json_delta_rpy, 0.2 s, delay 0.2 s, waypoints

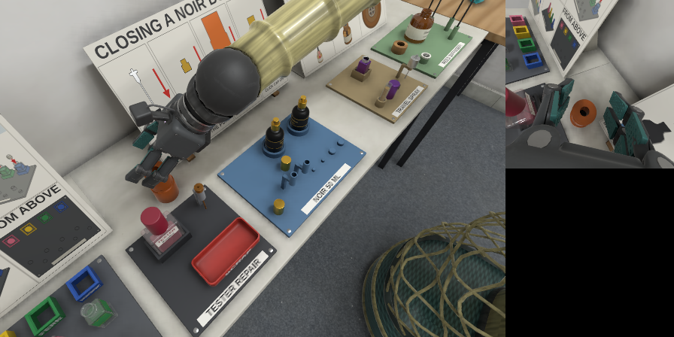R 818 453 111, 53 47 -71, 67 -74 0, 64. Base. Camera 478 563 524, 35 -43 -83, -79 -61 -2

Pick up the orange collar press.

{"arm": {"position": {"x": -1.2, "y": 1.6, "z": -40.0}, "rotation": {"roll": 0.1, "pitch": -0.2, "yaw": 0.0}, "grip": 0.50}}
